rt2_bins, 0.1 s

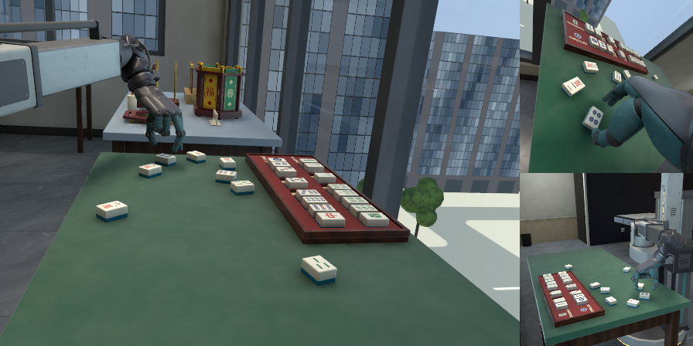R 298 683 54, 0 0 -100, 88 -48 0, 57, tips 15 12 122, 23 84 123, 6 83 123, -9 31 78, -18 32 70. Base. Camera 491 -364 306, 4 96 -28, 100 -1 9

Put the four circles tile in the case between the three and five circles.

0 128 129 122 128 128 130 141 128 130 128 128 126 128 128 125 128 128 128 128 128 128 128 128 128 128
